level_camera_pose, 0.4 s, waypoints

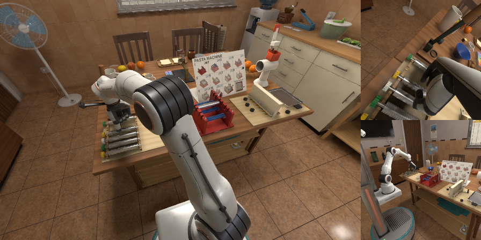R -337 628 544, 10 95 -30, -30 32 90, 14, tips 24 41 154, 24 92 157, 9 61 105, -14 57 94, -30 56 84. Base. Head -18 46. Camera 675, 0 72 70, 100 0 0
R416657386510595470470532590014t500500500i500500500m500500500r500500500l500500500 B500500500 E500500

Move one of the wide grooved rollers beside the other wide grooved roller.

R416664384510595470470532590014t500501500i500499499r500500499l500500499 E501500
